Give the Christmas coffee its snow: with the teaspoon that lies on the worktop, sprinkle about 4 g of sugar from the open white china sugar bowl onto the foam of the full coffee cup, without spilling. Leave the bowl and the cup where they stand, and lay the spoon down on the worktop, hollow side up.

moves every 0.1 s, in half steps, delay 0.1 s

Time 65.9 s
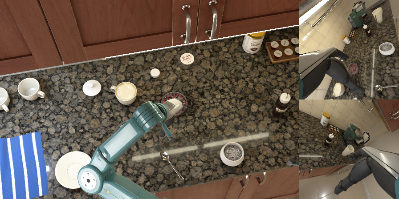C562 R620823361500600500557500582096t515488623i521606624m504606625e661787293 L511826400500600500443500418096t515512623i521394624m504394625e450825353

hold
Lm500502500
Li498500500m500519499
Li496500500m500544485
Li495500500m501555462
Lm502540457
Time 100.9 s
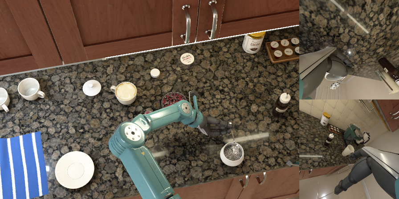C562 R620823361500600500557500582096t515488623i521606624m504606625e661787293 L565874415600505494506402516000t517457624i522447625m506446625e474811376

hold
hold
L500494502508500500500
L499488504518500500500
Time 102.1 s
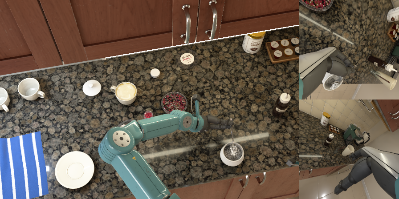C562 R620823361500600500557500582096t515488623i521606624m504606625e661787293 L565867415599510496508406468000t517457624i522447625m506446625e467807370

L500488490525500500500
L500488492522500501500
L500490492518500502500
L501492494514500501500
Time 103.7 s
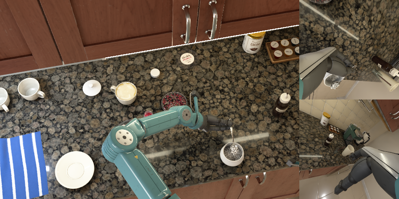C562 R620823361500600500557500582096t515488623i521606624m504606625e661787293 L565870416600507494507401492000t517457624i522447625m506446625e469810373

L500516500473500500500
L500512500482500500500
L500506500490500500500t505464479m499515491
L500502498
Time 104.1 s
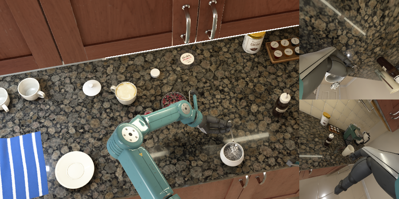C562 R620823361500600500557500582096t515488623i521606624m504606625e661787293 L565873416600505493506401510000t517457624i522447625m505447625e473811376

Lm500513492
Lm503510495
hold
hold
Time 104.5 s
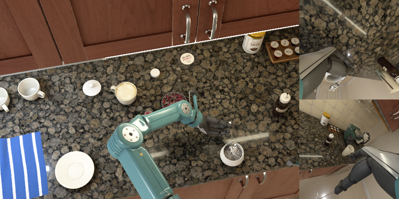C562 R620823361500600500557500582096t515488623i521606624m504606625e661787293 L565873416600506493506401510000t516457624i522447625m503447625e473811376

Lm501513493
hold
hold
hold
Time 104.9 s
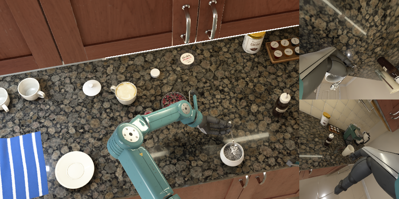C562 R620823361500600500557500582096t515488623i521606624m504606625e661787293 L565873416600506493506401510000t516457624i522447625m504447625e473811376

hold
hold
hold
L496498501498498500500
L491494504498496500500
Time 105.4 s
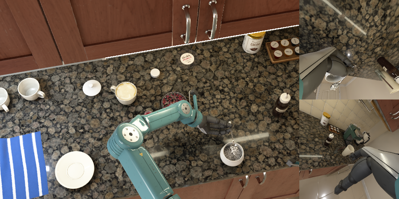C562 R620823361500600500557500582096t515488623i521606624m504606625e661787293 L565873416600506493506401510000t516457624i522447625m504447625e473811376

L482488506500494500500
L473484508502492500500
L460478511500488500500
L453472513500484500500
